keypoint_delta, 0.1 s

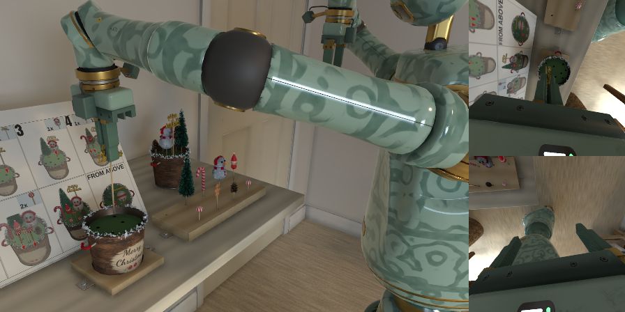R 255 118 989, 0 100 0, 45 0 90, 110. L -211 236 639, 5 100 7, 81 0 -59, 4. Camera 1289, 2 34 94, 100 -5 0

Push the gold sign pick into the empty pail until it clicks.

R500500500 L500508500496500503503500498
